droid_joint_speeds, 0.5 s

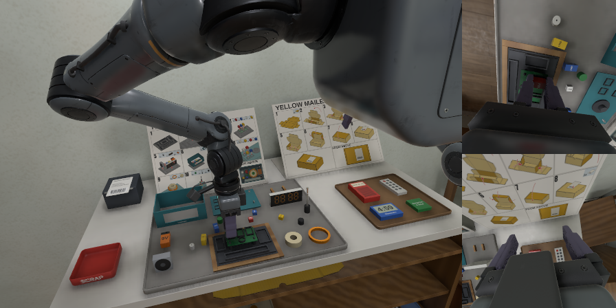R joints 8 -1 4 110 -3 -93 -1, 537 -260 214, 42 0 -91, 0 -100 0, 94. L joints 65 53 -110 114 -61 -29 57, 303 266 63, -2 5 -100, 100 0 -2, 25. Torso joints 679. Base. Camera -278 320 557, 90 -12 -42, -18 -98 -10

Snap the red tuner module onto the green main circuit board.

[0.00, 0.00, 0.00, 0.00, 0.00, 0.00, 0.00, 0.00, -0.06, 0.05, -0.01, -0.03, 0.16, -0.02, -0.14, 1.00, -0.001, 0.000, 0.000, 0.000]
